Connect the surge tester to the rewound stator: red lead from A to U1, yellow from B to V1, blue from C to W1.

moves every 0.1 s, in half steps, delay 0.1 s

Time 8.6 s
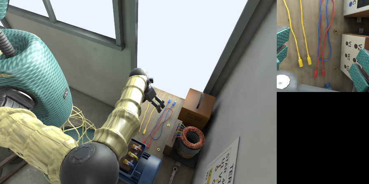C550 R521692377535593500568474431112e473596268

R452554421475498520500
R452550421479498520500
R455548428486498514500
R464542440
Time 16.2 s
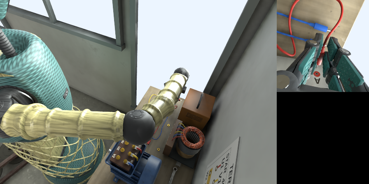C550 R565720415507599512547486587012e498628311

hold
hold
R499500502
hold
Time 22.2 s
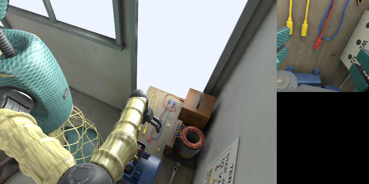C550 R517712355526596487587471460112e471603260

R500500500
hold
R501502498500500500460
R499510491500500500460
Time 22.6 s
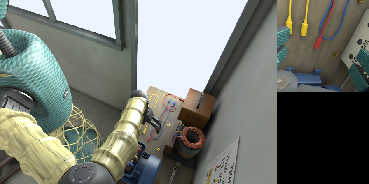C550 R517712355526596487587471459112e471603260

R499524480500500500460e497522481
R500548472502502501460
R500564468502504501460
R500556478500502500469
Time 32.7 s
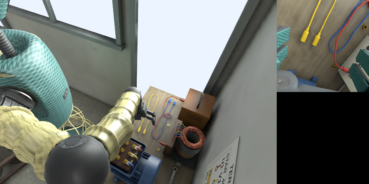C550 R508710365527596493592473473112e471587272

R491512505496520500500e517502526
R497508501498508499500
R499504502
hold
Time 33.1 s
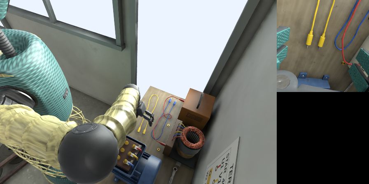C550 R507712366526596489589472465112e473587275

hold
hold
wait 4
R510510497500500500460
R517526494500500500460
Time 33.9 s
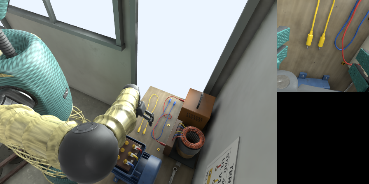C550 R508713366526596489589472465109e473588275

R524550494500500500460
R523566496500500500460
R516558498500500500460
R505540498501500498460
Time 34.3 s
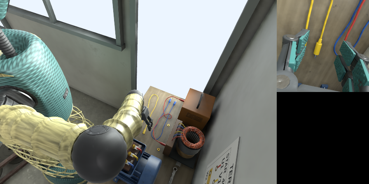C550 R512725365525596489590473465035e478595278

R500526500
R499520502500500500495
R501516503
R500510500
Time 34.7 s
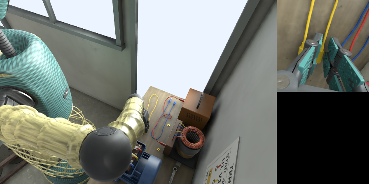C550 R513730365525596489589472465015e480599279

R498504499
hold
hold
R500502500500500500486
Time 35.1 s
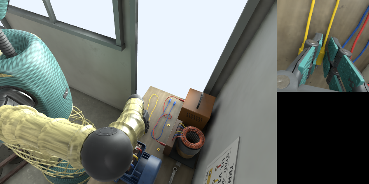C550 R512730364526596489589472465014e480599279

hold
hold
hold
hold
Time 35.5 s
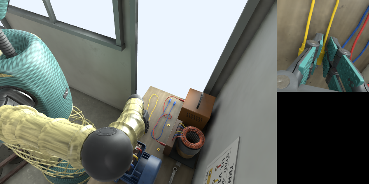C550 R512730364526596489589472465012e480599279

hold
R499488502
R499474502500496500500
R513458501504478500500
R528450500508458501500
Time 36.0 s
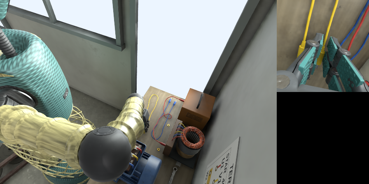C550 R513725365527596492592472471012e478596276

R538458496507446499500
R543470494503442493500e472498452
R541478495497442490500e480496470
R539480494490442492500e488486493
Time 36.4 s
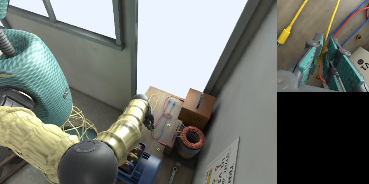C550 R522718363530595506595469510012e472594268

R539480494483442493500e494482504
R535484494483442495500
R532492496486442499500
R527498498490442503500
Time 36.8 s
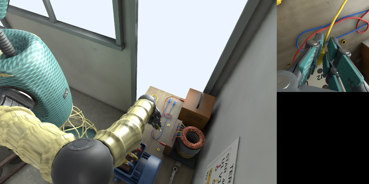C550 R530715362530595508580470552012e471591268

R517510505500442506500
R509522510508444512500
R510530506512450509500
R517528500511460504500
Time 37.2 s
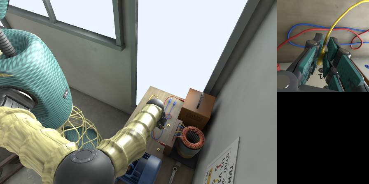C550 R533719363518596521554473579012e471599263

R517522496508476501500
R517512494
R510504496
R503500497
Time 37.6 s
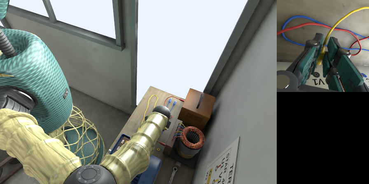C550 R536722362515595526546470583012e472606259

hold
hold
R506498502
R512496503499500502500
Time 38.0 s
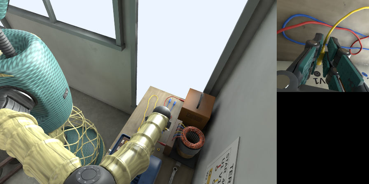C550 R537722362515595526546470583012e472606259

R513496501
R513498499
R512500498
R507502499
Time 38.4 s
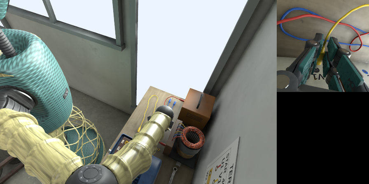C550 R539721362515596526546471584012e473607260

R505502498
R507500499
R508500497
R508500497
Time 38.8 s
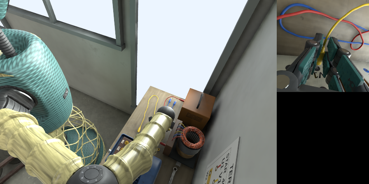C550 R541722361515596526546470584012e473607260

R506500496
hold
hold
R509500493
R516500487
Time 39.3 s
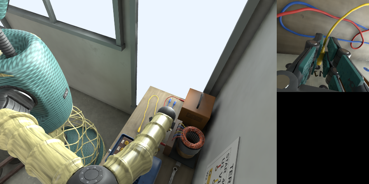C550 R541722361515595526546470584012e473608260

R518500488
R516500487
hold
hold
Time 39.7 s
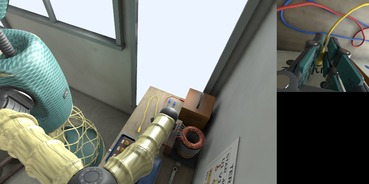C550 R543721359514595526546470584012e473609259

hold
R503500497
R499500502
R497500501
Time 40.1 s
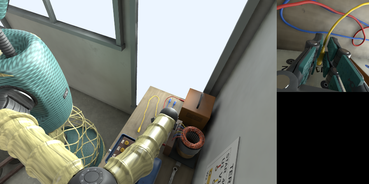C550 R543722360514595526546470584012e473609259

hold
R497500501500500500500
hold
hold
R499500502500500500510
